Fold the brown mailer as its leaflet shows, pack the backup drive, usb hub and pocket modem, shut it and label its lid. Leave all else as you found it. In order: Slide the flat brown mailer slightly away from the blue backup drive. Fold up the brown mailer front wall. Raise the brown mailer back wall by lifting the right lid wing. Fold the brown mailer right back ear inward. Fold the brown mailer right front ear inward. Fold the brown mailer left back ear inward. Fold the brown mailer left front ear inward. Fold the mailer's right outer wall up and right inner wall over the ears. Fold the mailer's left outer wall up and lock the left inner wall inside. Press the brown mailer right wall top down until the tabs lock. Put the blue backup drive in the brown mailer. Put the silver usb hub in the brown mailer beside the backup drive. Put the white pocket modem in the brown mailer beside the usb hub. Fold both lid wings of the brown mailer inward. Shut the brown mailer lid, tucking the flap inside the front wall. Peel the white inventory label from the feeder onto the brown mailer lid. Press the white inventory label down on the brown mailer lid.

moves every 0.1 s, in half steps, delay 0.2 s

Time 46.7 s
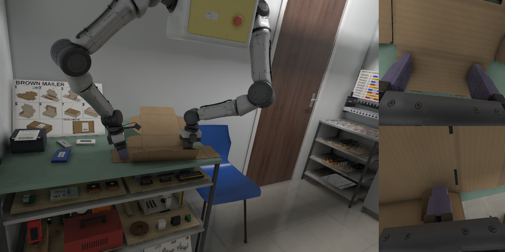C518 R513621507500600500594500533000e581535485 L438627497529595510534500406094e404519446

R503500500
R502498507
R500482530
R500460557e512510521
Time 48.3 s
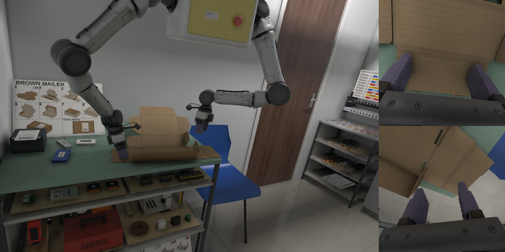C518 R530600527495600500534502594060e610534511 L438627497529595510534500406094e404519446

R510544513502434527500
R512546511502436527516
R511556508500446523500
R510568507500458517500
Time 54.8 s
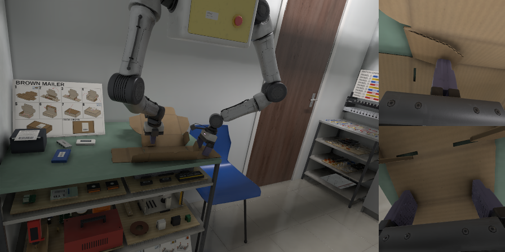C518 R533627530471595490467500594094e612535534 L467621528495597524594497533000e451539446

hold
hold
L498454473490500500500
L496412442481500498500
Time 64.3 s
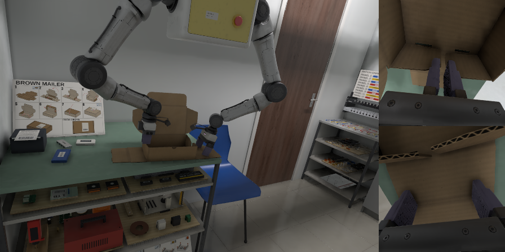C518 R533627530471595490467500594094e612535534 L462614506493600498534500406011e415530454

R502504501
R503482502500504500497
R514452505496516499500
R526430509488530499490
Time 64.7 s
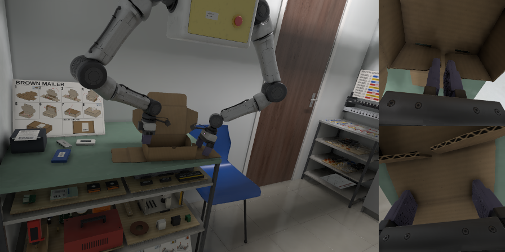C518 R533626531471595490468500595094e613534534 L461614506493600498534500406011e415530454

R539450514482548497500
R544480518479560494485
R547498518476566495500
R550502520476566495494
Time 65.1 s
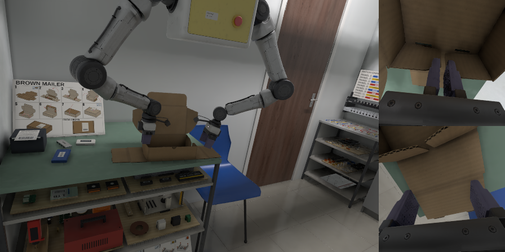C518 R539616533470595489492509599080e623529530 L461614506493600498534500406011e415530454

R552504521476566495500
R550504520476566495494
R550502520476566495500
R550502520478564493494
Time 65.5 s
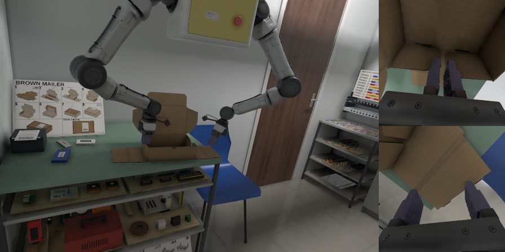C518 R550617537468594487544527586066e628524525 L461614506493600498534500406011e415530454

R550502520478564493500
R547506520476564495497
R541526518481556496500
R532546514485544496500
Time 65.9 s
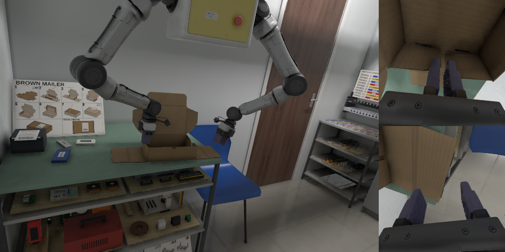C518 R560617541466593487578536551056e632520521 L461614506493600498534500406011e415530454

R517562508491526498500
R508566506
R502560501
R498546499
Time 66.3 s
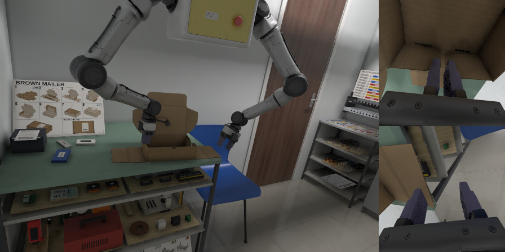C518 R565627543464592487587538531056e627524520 L461614506493600498534500406011e415530454

R490526497
R482506494
R484488495
R491474496
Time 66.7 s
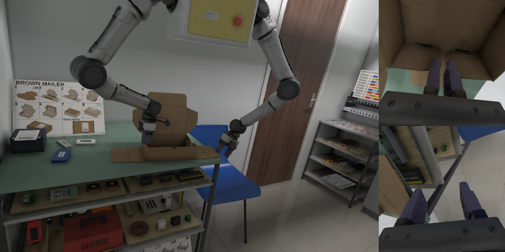C518 R563635542464592487587538531056e623528521 L461614506493600498534500406011e415530454

R494464498501500498500
R490458497
R484452495500500497500
R479448494
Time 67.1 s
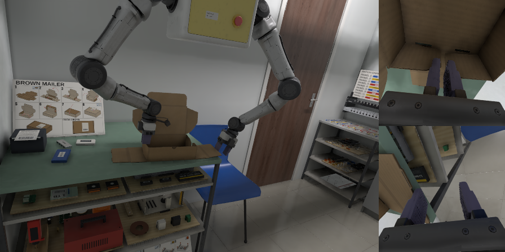C518 R561628541465593488587537532056e625526518 L461614506493600498534500406011e415530454

R472444491
R470446490
R478466493
R490488497
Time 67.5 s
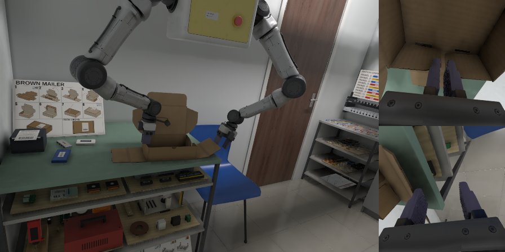C518 R558618540466593487588536532056e628523514 L461614506493600498534500406011e415530454

hold
hold
R468482489494500518514
R438462479488500536527
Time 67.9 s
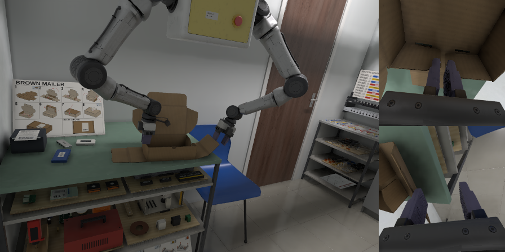C518 R556615539466593487588536532056e628523514 L461614506493600498534500406011e415530454

R425456474486500539500
R425462474489502532537
R423474473493502522500
R420486473495500516531
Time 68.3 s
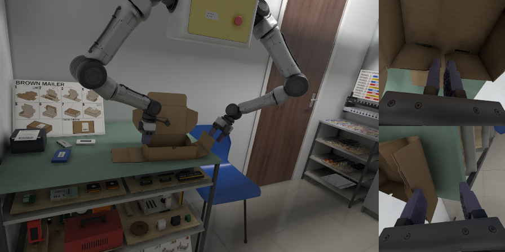C518 R545608535447583481578556528058e629523517 L462614506493600498534500406011e415530454

R422498474
R424508475
R426520475
R432530477500500500488
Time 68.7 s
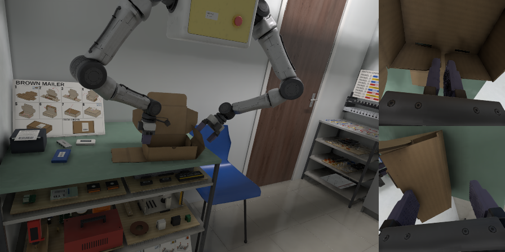C518 R527606529440577478572564526094e620529513 L462614506493600498534500406011e415530454

R444540481500500497500
R458546486503500492474
R478548493506502482500
R491544498509502474472
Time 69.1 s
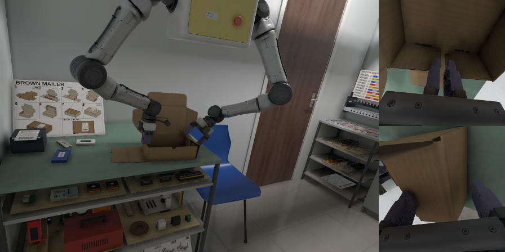C518 R515612525440577478572564526087e607536509 L461614506493600498534500406011e415530454

R503536502511500468500
R506530502514500465475
R508528503512500464500 L500510500
R510522503512500464490
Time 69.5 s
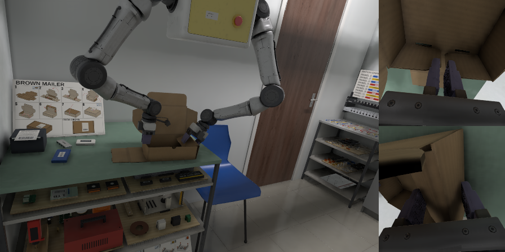C518 R514620524455588484583548530053e598538502 L462614506493600498534500406011e415530454

R511512506512500467486
R518502506512502467473
R518496506513502462500
R515494504514500461500
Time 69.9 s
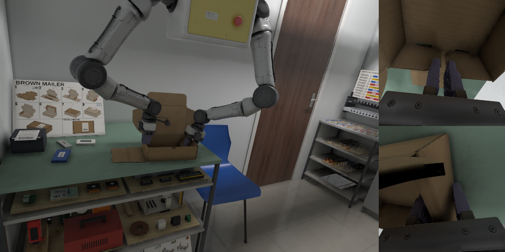C518 R516623525478597492591523533026e590538497 L461614506493600498534500406011e415530454

R508506503510500473500
R506520502
R504520501
R504508501500500500488
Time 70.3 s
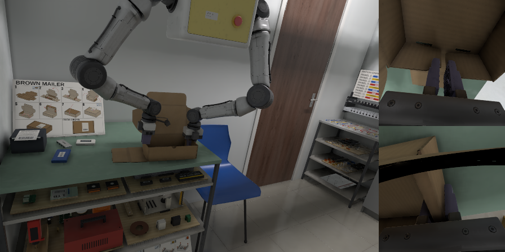C518 R518624526500600500594500534012e583539495 L461614506493600498534500406012e415530454

hold
hold
hold
hold
hold
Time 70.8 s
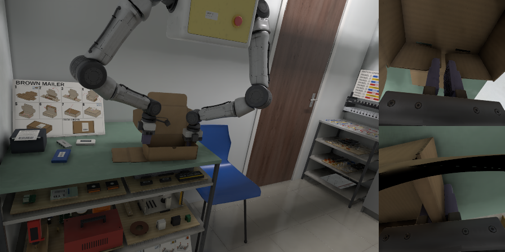C518 R518625526500600500594500534011e583539495 L461614506493600498534500406012e415530454

R502502501500500500500
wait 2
R502506501
R502510501
R502516501
R502520501
R502524501
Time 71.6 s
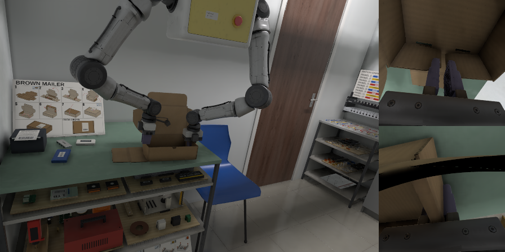C518 R518625526500600500594500534009e583539495 L461614506493600498534501406012e415530454

R502526501
R502528501
R502528501500500500506
hold
R502526501500500500510
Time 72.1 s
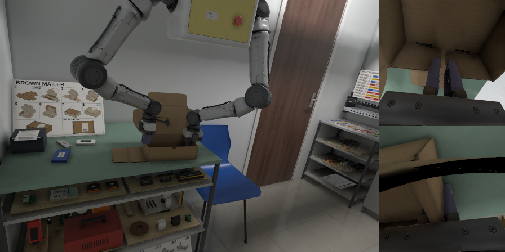C518 R518626526500600500594500534009e582539495 L462614506493600498534501406011e415530454

R502524501500500500503
hold
R502522501
hold
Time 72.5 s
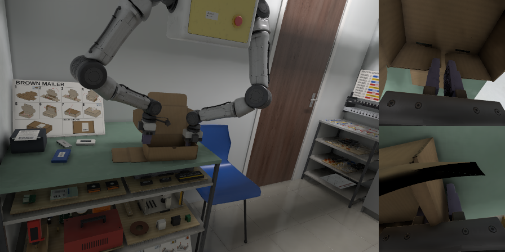C518 R518626526499600500594501534017e582539496 L462614506493600498534501406012e415530454

hold
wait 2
R503508500
R503496500
R503496500
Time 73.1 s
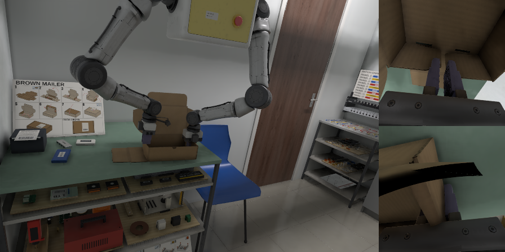C518 R518626526499600500594501534012e583539495 L462614506493600498534501406012e415530454

R502498501
hold
R500500500500500500488
hold
hold
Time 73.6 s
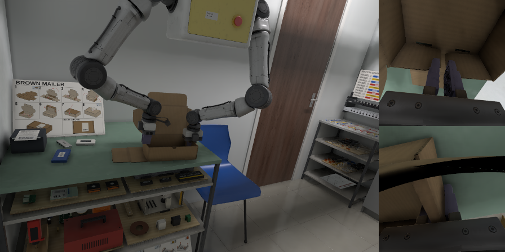C518 R518625526500600500594500534013e583539495 L462614506493600498534500406012e415530454

hold
hold
hold
hold
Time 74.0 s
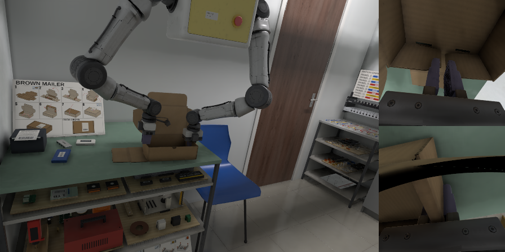C518 R518625526500600500594500534009e583539495 L462614506493600498534500406012e415530454

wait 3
R500506500
R500512500
R500516500
R500522500
R500528500
R500532500
R500532500
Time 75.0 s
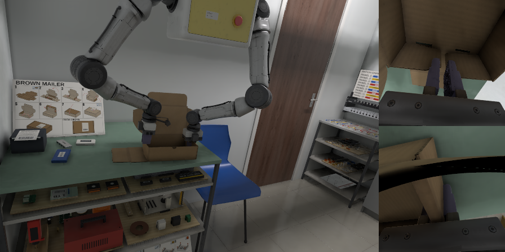C518 R518625526500600500594500534009e582539495 L462614506493600498534501406012e415530454

R500530500500500500506
hold
R500530500500500500510
R500528500500500500503
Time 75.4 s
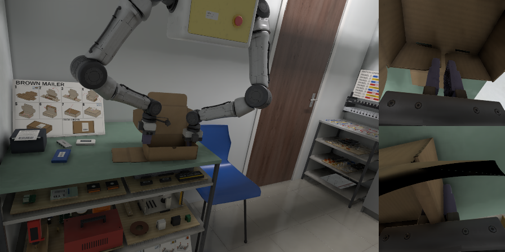C518 R518626526500600500594500534013e582539495 L462614506493600498534501406012e415530454

hold
R501526498
hold
hold
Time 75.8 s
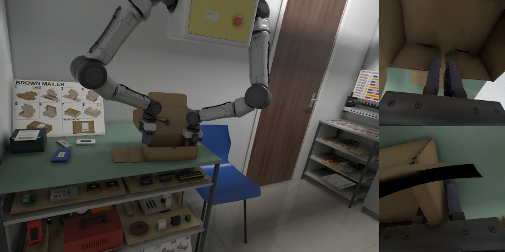C518 R518626526499600500594501534019e582539495 L462614506493600498534501406012e415530454

hold
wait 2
R501522498 L497494498
R501520498 L494476498498498499508
R501516498 L480450493501486498500
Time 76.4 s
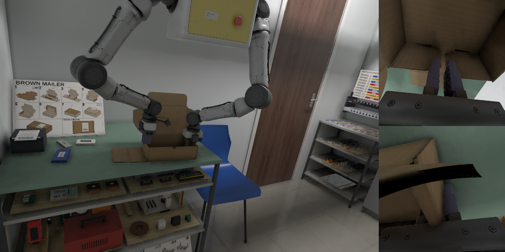C518 R518626526499600500594501534012e582539495 L462613506493600498534500406014e415530454

R501512498 L464434485501470498517
L444452478502452497500
L432482477504440495528
L423500473504434495500
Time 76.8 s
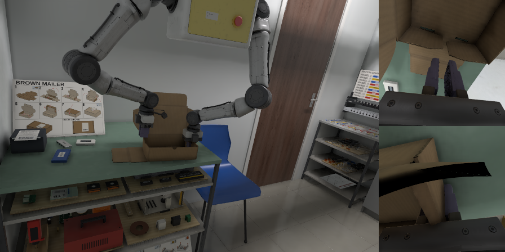C518 R518626526499600500594501534012e582539495 L455603504495600498551501414020e409524448

L423504473504434495519
L426508472502434497500
L429516475501434498503
L432524474503432500500
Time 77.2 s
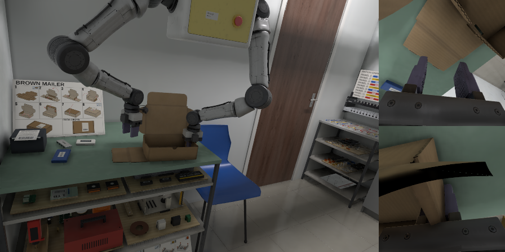C518 R518626526499600500594501534012e582539495 L440604498499600499585500447048e403515439

L435530477503432500500
L438536476500434500500
L438540479500434500500
L438542479500434500500
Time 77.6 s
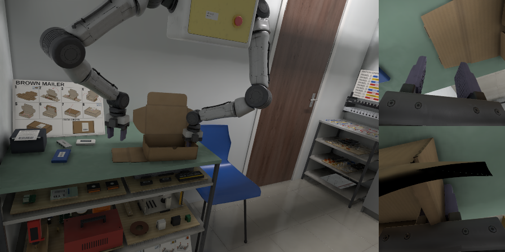C518 R518626526499600500594501534012e582539495 L427609493500600500600500493050e404512434

L444538478500438500500
L464524485500462500500
L485510494499486502500
hold
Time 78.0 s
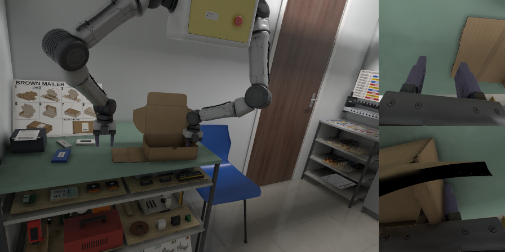C518 R518626526499600500594501534012e582539495 L416617489501600500594499533050e407513432

L500500500
L500502497
L498522499
L497542500
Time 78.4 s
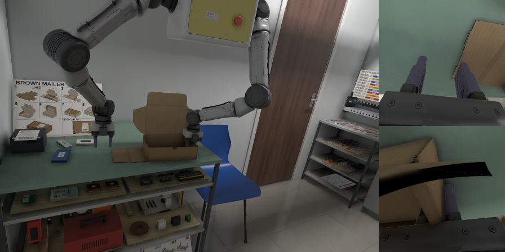C518 R518626526499600500594501534012e582539495 L416617489500600500594500534050e408513432

L497548500
L496542499
L497530498
L498520499
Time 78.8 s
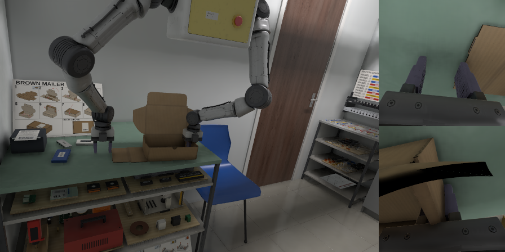C518 R518626526499600500594501534012e582539495 L415627489500600500594500534050e411519435

L498514499
L500510497
L506504502
L512502504
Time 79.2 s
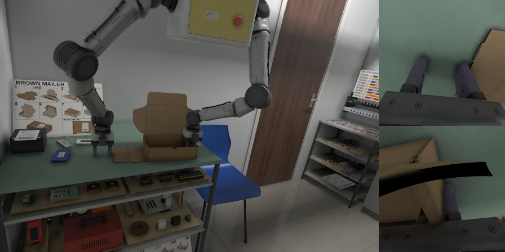C518 R518626526499600500594501534012e582539495 L415629489500600500594500534050e413520437

L518502506
L518502506
L512502504
L510500503501500498500
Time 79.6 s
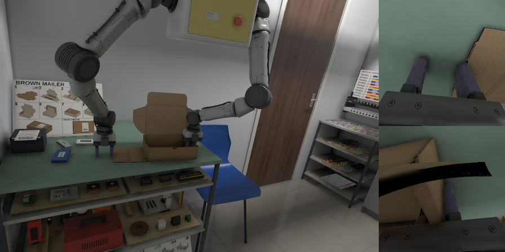C518 R518626526499600500594501534012e582539495 L417629490499600500594501534049e414521436

L510496503502500497500
L510488503502500494500
L512478504503500492500
L516470505504500491500
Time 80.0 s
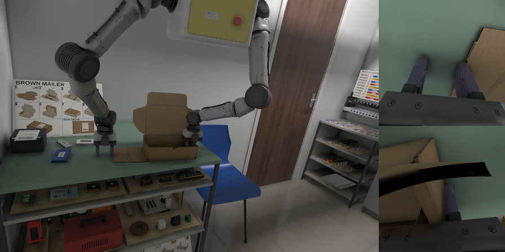C518 R518626526499600500594501534012e583539495 L418627490501600500594499534048e414521436

L518466506504500491500
L520462507503500490500
L524456508503500490500
L528452509504500491500
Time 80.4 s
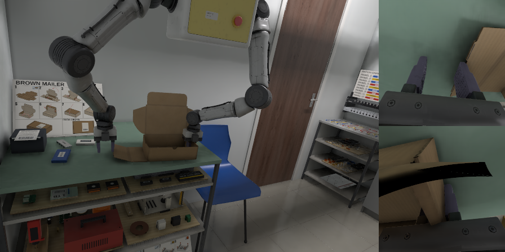C518 R518626526499600500594501534012e583539495 L420620491506600502594494534049e410516433

L536450512
L542452514
L551458518499500502500
L545472516498500503500
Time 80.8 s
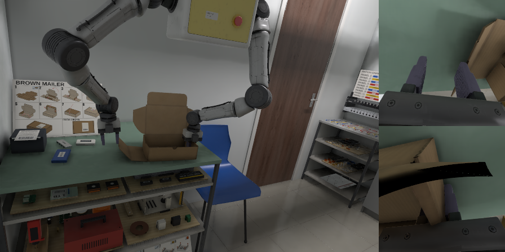C518 R518626526499600500594501534012e582539495 L426611493509600504594491534050e408512430

L506498502499500504500
L459522484
L435540477
L437548478
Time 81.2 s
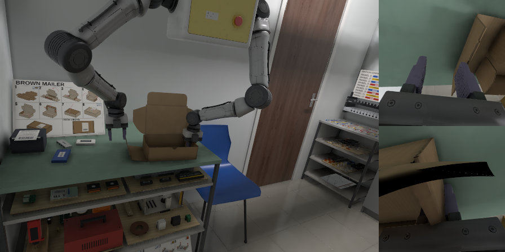C518 R518626526499600500594501534012e582539495 L427610494506600503594493534050e409513430

L449552482499500502500
L459552484498500503500
L477552490497500508500
L491546496496500512500
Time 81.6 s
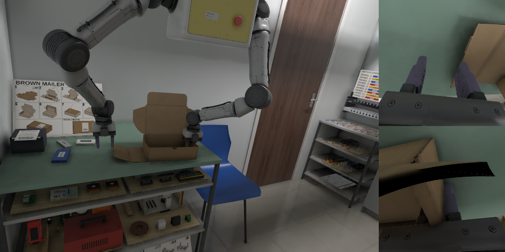C518 R518626526499600500594501534012e582539495 L416620490505600502594494534050e408514433

L501528498
hold
hold
hold
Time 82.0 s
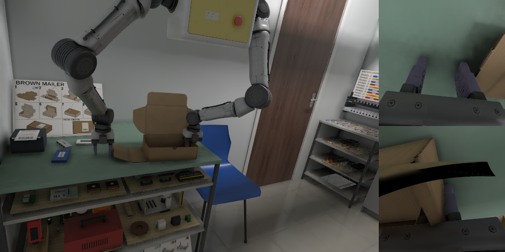C518 R518626526499600500594501534012e582539495 L415627489500600500594500534050e412519435

L498500499
hold
hold
L497500498
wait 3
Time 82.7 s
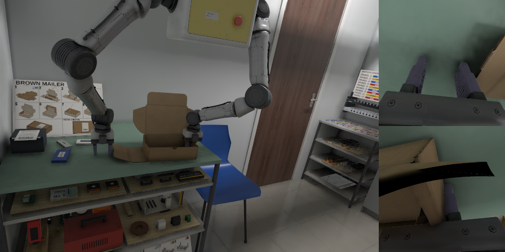C518 R518626526499600500594501534012e582539495 L415627489500600500594500534050e412519435

L514498505501500496500
L527492510504500488500
L532474511508500479500
L527452508511500468511
L534442511516500455500
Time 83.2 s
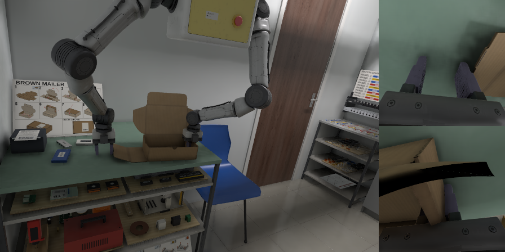C518 R518626526499600500594501534012e582539495 L419626491506600502594494534050e410518435

L544440515519500444526
L556444519519500447500e468470503
L566448525518500453531e492488497
L578458529514500461500e508506496
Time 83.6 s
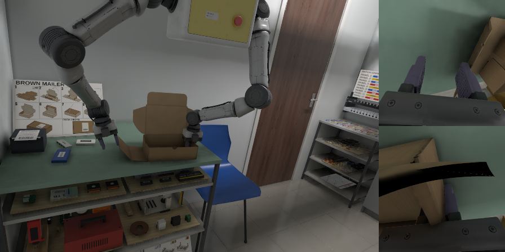C518 R518626526499600500594501534012e582539495 L427614493537592513587461531062e401509435

L581470528510500473518
L584484531506500482500
L583496529503500490500
L581508528502500494500
